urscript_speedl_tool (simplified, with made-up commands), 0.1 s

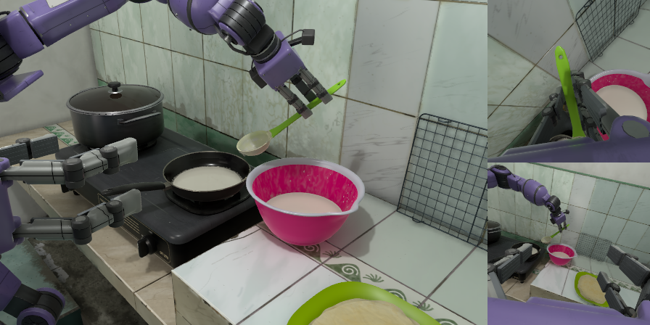R -160 197 409, 60 7 80, 80 -2 -60, 128. L 151 294 906, 62 71 33, 19 27 -94, 20. Camera 1313, 0 45 90, 100 0 0

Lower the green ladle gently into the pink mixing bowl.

right: speedl(in_tool([0.000, 0.000, 0.000, 0.00, 0.00, 0.00]), a=5)
right: rq_move(0)
left: speedl(in_tool([0.114, 0.154, 0.060, -0.34, -0.05, -0.22]), a=5)
left: rq_move(255)
